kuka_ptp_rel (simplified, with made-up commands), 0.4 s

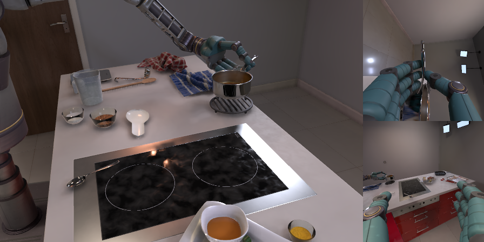R joints 16 34 0 120 75 67 -63, 616 6 380, 21 97 -14, 97 -22 -7, 202, tips 0 -119 232, 37 116 235, 0 116 235, -37 116 235. L joints 111 63 12 56 99 64 35, 50 1206 158, 73 66 -17, 20 3 98, 0, tips 0 15 230, 37 -13 233, 0 -14 234, -37 -19 234. Torso joints 247. Camera 1324 769 633, -87 9 -49, 13 99 -6

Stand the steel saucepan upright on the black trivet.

R: PTP_REL {A1 0.03, A2 0.04, A3 -0.01, A4 -0.07, A5 -0.05, A6 0.06, A7 0.03}
L: PTP_REL {A1 0.12, A2 5.87, A3 -1.11, A4 -8.79, A5 -2.53, A6 1.81, A7 3.71}
L: GRIP(0.0)
